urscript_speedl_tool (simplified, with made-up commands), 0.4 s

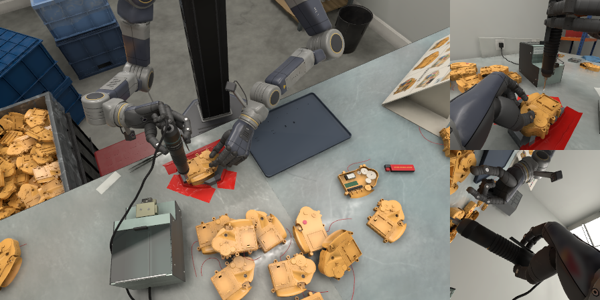R -138 524 332, 54 -7 -84, 84 -6 54, 39, tips 16 21 124, 23 75 125, 7 75 126, -10 43 56, -22 42 51. L -64 684 377, -71 66 -26, -3 34 94, 11, tips 16 -29 124, 15 -66 125, 6 -43 74, -10 -41 67, -21 -39 60. Base. Camera 738, -4 86 51, 100 4 0

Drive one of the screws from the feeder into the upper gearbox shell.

right: speedl(in_tool([0.006, 0.004, -0.005, 0.00, 0.00, 0.00]), a=5)
right: rq_move(192)
right: set_thumb([0.000, 0.000, 0.000])
right: set_index([0.000, 0.000, 0.000])
right: set_middle([0.000, 0.000, 0.000])
right: set_ring([0.000, 0.000, 0.000])
right: set_little([0.000, 0.000, 0.000])
left: speedl(in_tool([0.000, 0.000, 0.000, 0.00, 0.00, 0.00]), a=5)
left: rq_move(207)
left: set_thumb([-0.004, 0.003, 0.002])
left: set_index([0.000, 0.000, 0.000])
left: set_middle([0.000, 0.000, 0.000])
left: set_ring([0.000, 0.000, 0.000])
left: set_little([0.000, 0.000, 0.000])
set_base([0.000, 0.000, 0.000])
